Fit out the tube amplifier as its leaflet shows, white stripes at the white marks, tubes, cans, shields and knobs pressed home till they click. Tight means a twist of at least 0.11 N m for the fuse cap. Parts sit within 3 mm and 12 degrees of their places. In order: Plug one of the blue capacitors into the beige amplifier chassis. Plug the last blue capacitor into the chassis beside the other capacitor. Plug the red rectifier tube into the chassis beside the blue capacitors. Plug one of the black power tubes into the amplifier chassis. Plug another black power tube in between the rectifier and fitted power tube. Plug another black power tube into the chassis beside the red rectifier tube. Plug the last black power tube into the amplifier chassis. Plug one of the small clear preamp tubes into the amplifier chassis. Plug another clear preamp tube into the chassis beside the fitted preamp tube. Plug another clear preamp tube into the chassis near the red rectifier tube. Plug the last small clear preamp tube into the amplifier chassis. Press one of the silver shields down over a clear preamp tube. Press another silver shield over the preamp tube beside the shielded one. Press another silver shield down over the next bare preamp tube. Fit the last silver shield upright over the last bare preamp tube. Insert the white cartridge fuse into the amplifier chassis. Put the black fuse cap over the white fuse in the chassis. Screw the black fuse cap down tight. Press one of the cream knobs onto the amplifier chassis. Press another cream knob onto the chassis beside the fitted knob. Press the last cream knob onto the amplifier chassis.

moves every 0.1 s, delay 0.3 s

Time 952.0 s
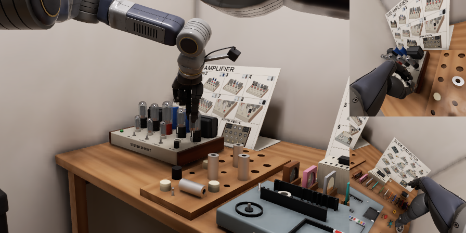C512 R605499375500600500569500572096t515488623i521606624m504606625r487607622l472604602e585495294 L516545475500600500514500401013t514469625i524441626m506440625r490458556l478458551e446471467

L487514526501490500500e498508501
L492518515500494500500e500513501
L496517507t502487496i498508497r500499500e503509500
L498516500
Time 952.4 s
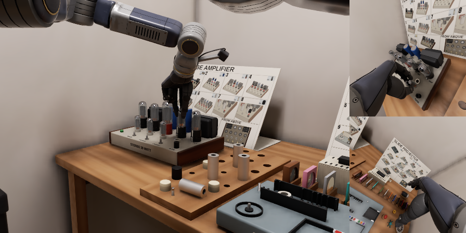C512 R605500375500600500569500573096t515488623i521606624m504606625r487607622l472604602e585495294 L508548491499600500536500407013t514469625i524441626m506440625r490458556l478458551e443474468

L500507499
hold
hold
hold
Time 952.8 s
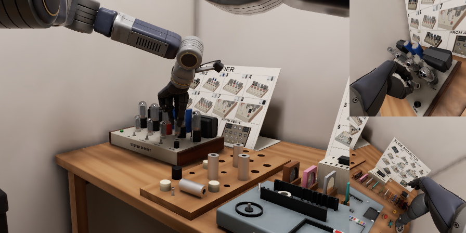C512 R605499375500600500569500572096t515488623i521606624m504606625r487607622l472604602e585495294 L507555494499600500539500408013t514469624i524441626m506440625r490457556l478458551e444477468

L499500499503500500500
L499501499505500500500
L499503499
L499504499501500500500
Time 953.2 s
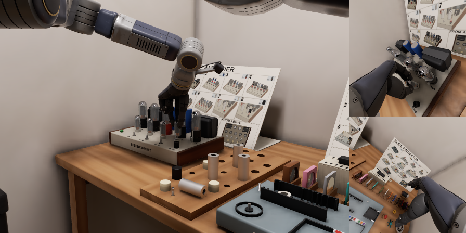C512 R605499375500600500569500572096t515488623i521606624m504606625r487607622l472604602e585495294 L507555494499600502539502408013t514469624i524441626m506440625r490457556l478458551e444477468

L499505499
L499506500
L499504500
hold
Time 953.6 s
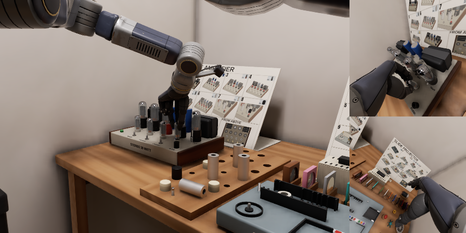C512 R605499375500600500569500572096t515488623i521606624m504606625r487607622l472604602e585495294 L507557494499600505539505408013t514469624i524441626m506440625r490457556l478458551e445479468

hold
Lt502484495i498509497m500506497
L499500499t503476491i497513495m500510495
L499503500t503473489i497515494m500512494
L499507500t503472489i497516494
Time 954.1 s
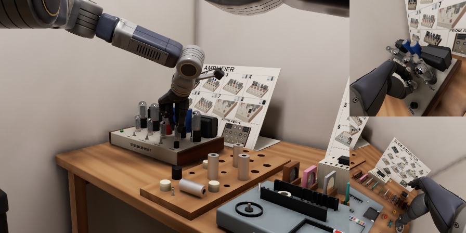C512 R605499375500600500569500572096t515488623i521606624m504606625r487607622l472604602e585495294 L507558494499600505539505408013t514469624i524441626m506440625r490457556l478458551e445479468

L499510499
L499512499
L499512499
hold
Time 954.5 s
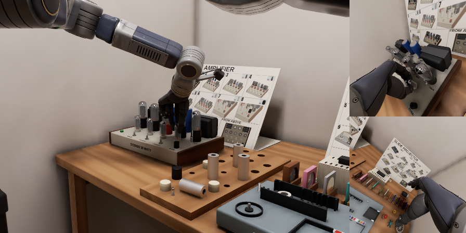C512 R605499375500600500569500572096t515488623i521606624m504606625r487607622l472604602e585495294 L507559494499600506539505408012t514468624i524442626m507440625r490457556l478458551e445480468

hold
L499506499
L498501499e502498500
L499498499e502496500
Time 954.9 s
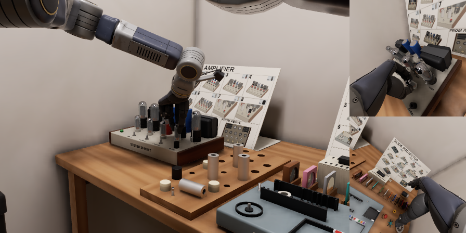C512 R605499375500600500569500573096t515488623i521606624m504606625r487607622l472604602e585495294 L507559494499600506540506408012t514468624i524442626m507440625r490457556l478458551e445481467

L499496499e502497500
L499495499
hold
hold
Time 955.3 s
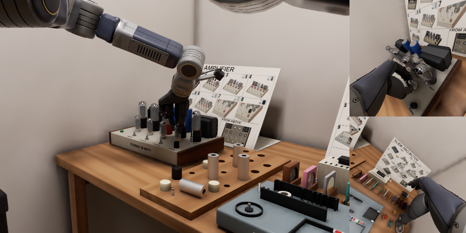C512 R605500375500600500569500573096t515488623i521606624m504606625r487607622l472604602e585495294 L507558494499600504540504408012t514468624i524441626m507440625r490457556l478458551e445479468

hold
Lt502486496i499508497m499507497
Lt500499500i500501500m500501500
Lt500501500i500498500m500498500
Lt500502500i499497500m500497500
Lt500503499i499496499m500496499
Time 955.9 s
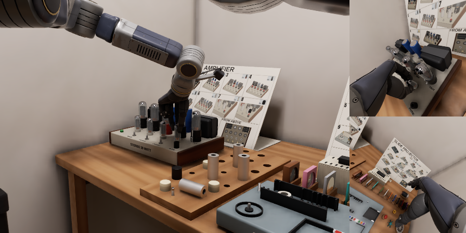C512 R605499375500600500569500572096t515488623i521606624m504606625r487607622l472604602e585495293 L507558494499600505539504408014t514469625i524441626m506440625r490457556l478458551e445479468

Lt501506499i500491499m500493499r500501502l500501501
Lt501504500i500493500m500495500r500500504l501503503
Lt501502500r500501505l501502505
Li500499500r500501503l501501503
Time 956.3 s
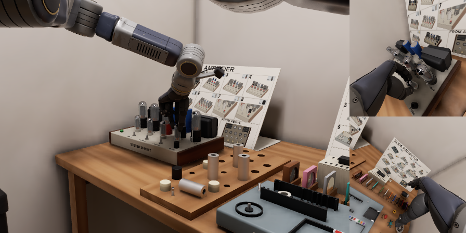C512 R605499375500600500569500572096t515488623i521606624m504606625r487607622l472604602e585495293 L507557494499600505539505408022t514473624i523436625m506435625r490457556l478459551e445479468

Lr500503504l500500502
L499496499499500500500r500502504l500500502
L499489499496500500500
L501482495496501499500t500504500i500496500m500496500
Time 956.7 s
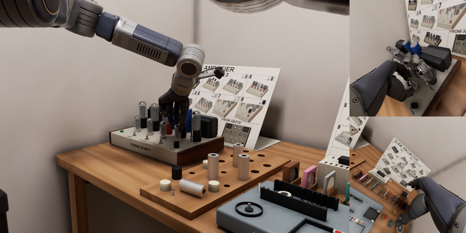C512 R605499375500600500569500572096t515488623i521606624m504606625r487607622l472604602e585495293 L507557494499600505539505408028t515475624i524432625m506432625r490459561l479461555e445479468

L504479487498503499500r500500502l501500502
L510482474499506500500e507488499
L515488463500509500500e513491499
L518494456500511500500l500500501e516498499
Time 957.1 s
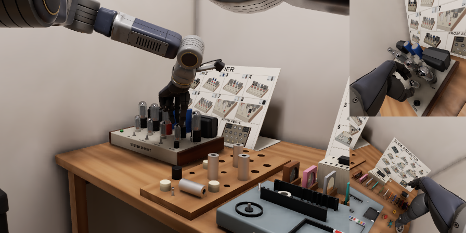C512 R605499375500600500569500572096t515488623i521606624m504606625r487607622l472604602e585495293 L508551491500600500537500407033t515477624i524429625m506429625r490460565l478461557e443476468

L519497454500512500500e519500499
L518500453500513500500e524502497
L519500453500513500500e526502496
L519502454499513500500e527504495
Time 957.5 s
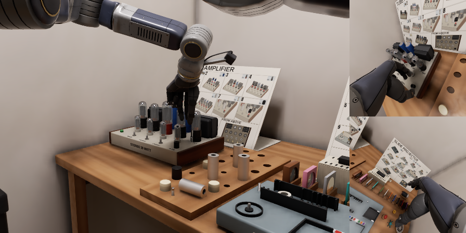C512 R605499375500600500569500572096t515488623i521606624m504606625r487607622l472604602e585495294 L516547473500600501522501402036t515479624i524428625m506428625r490460566l478461559e450473467

L519504455499512500500e528506494
L516511459500511500500e528509493
L512518468500508500500
L507520479500505500500
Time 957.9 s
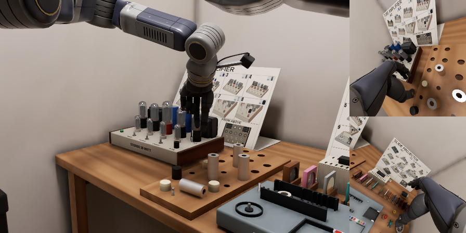C512 R605499375500600500569500572096t515488623i521606624m504606625r487607622l472604602e585495294 L524548453500600500502500400036t515479624i524428625m506428625r490460566l478461559e462475465

L502517490
L500511497
L499505500
hold
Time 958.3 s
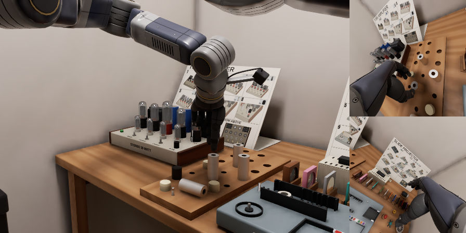C512 R605499375500600500569500572096t515488623i521606624m504606625r487607622l472604602e585495294 L528556442499600501494501400036t515479624i524428625m506428625r490460566l478461559e470480462

hold
L498506500
L498512500
L498512500
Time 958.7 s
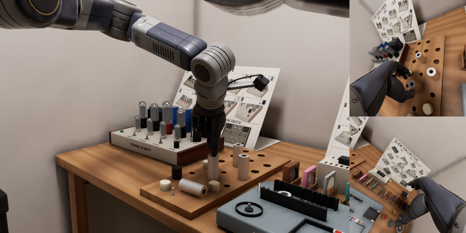C512 R605499375500600500569500572096t515488623i521606624m504606625r487607622l472604602e585495294 L529558442500600501494501400036t515479624i524428625m506428625r490460566l478461559e470481462

L498510500e502503499
L499505500
hold
hold
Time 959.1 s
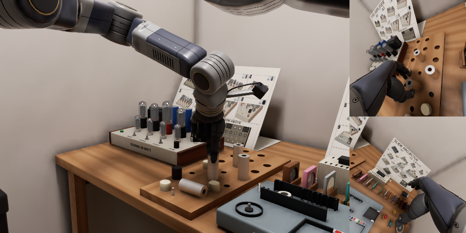C512 R605499375500600500569500572096t515488623i521606624m504606625r487607622l472604602e585495294 L528563443500600501494501400036t515479624i524428625m506428625r490460566l478461559e471484461

Lt500496500i500505500m500505500
hold
Lt500496500i500505500m500505500
Lt500497500i500505500m500505500
Lt500497500i500505500m500505500
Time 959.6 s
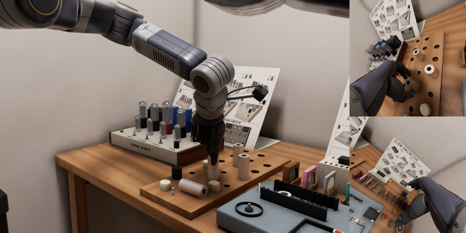C512 R605499375500600500569500572096t515488623i521606624m504606625r487607622l472604602e585495294 L528563443500600501494501400032t515477624i524430625m506430625r490460566l478461559e471484461

Lt500497500i500505500m500505500
Lt500501500i500506500m500503500
Lt500497499i500502499m500502499
Lt501489498i499504499m500504498r500499498l501500499
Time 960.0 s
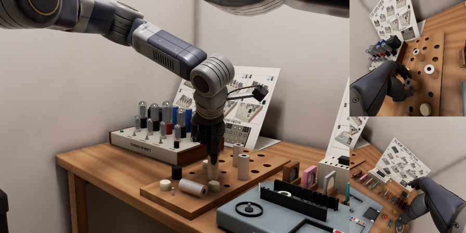C512 R605499375500600500569500572096t515488623i521606624m504606625r487607622l472604602e585495294 L528563443500600501494501400023t515474624i524436626m506436626r490460566l478461559e471484461

Lt502481495i499505497m499507496r500500497l501500497
Lt502481495i498508498m499508497
L499499500t502481495i498510497m499510497r500500497
L498495500t501482495m500509497r500500497l501499498
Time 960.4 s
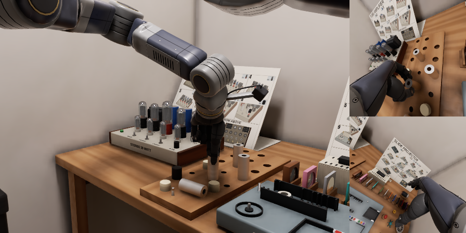C512 R605499375500600500569500572096t515488623i521606624m504606625r487607622l472604602e585495294 L528563443500600501494501400021t515473624i524438626m507437625r490460565l479461559e471484461

L498488500t501483495l501499498
L497479502r500500497l500499498
L495469506e490481505
L490464513500498500500r500499497l500500498e483476506
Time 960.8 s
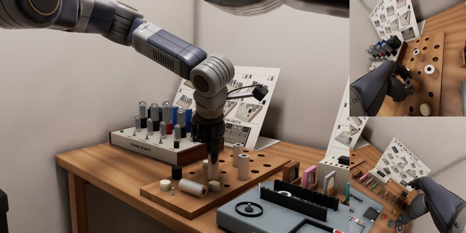C512 R605499375500600500569500572096t515488623i521606624m504606625r487607622l472604602e585495294 L528562443500600501494501400019t515472624i524438626m506438626r490460562l479461555e470483462

L484463521499496500500e475476507
L478467530499495500500r500499497l500499498e467479507
L474475536500494500500e461483507
L472484539500493500500e460488505
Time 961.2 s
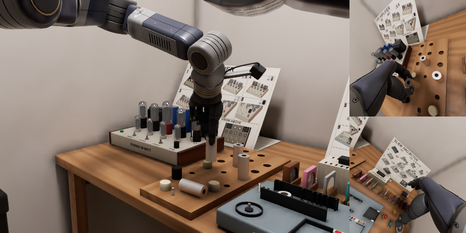C512 R605500375500600500569500573096t515488623i521606624m504606625r487607622l472604602e585495294 L525548447500600501496501400019t515472624i523438626m506438625r490459559l479460553e463473464

L472490541500493500500r500499499l500499499e460491503
L471494542501493500500e464492500
L471497542501492500500e466496499
L471499541500492500500r499499499e468499498
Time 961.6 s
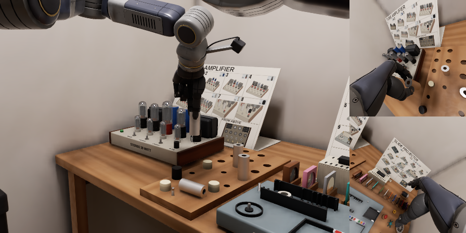C512 R605499375500600500569500573096t515488623i521606624m504606625r487607622l472604602e585495294 L514538463500600500506500400019t515472624i523438626m506438626r490459557l478459552e445467467

L471499541500492500500e471500497
L470500541500492500500e474500496
L470500542501493500500e477499495
L471499542501493500500e480499495
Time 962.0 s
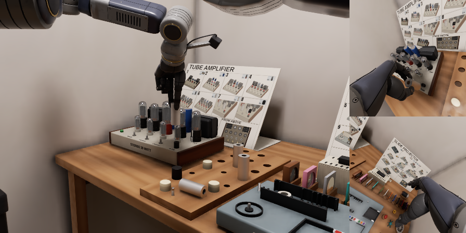C512 R605499375500600500569500572096t515488623i521606624m504606625r487607622l472604602e585495294 L502537482500600500517500402019t515472624i523438626m506438626r490458556l478458551e430466466

L471499541500493500500e484501496
L471499541500493500500e488502497
L471499541501493500500e489503497
L473500538501494500500e492505498
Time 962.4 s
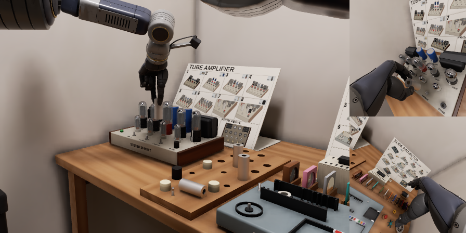C512 R605499375500600500569500573096t515488623i521606624m504606625r487607622l472604602e585495294 L489537501500600500528500404019t515472624i523438626m506438626r490457556l478458551e421466464

L476501533501496500500e495505499
L481503525501497500500e498505500
L488506516
L494505508t500482495
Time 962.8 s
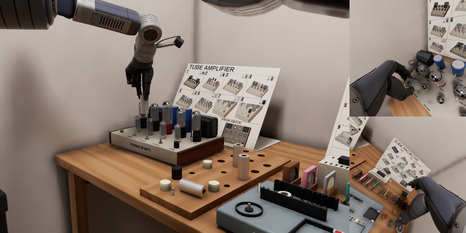C512 R605499375500600500569500572096t515488623i521606624m504606625r487607622l472604602e585495294 L477537519500600500537500407019t515472624i523438626m506438626r490457556l478458551e417467463

L498502502
hold
hold
hold
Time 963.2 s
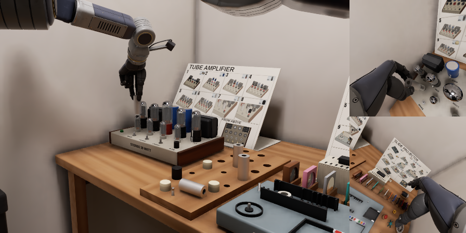C512 R605499375500600500569500572096t515488623i521606624m504606625r487607622l472604602e585495294 L473540526500600500539500408019t514472624i523438626m506438626r490457556l478458551e416469463

hold
L499500499
L499501499501500500500
L499502499
L499503498
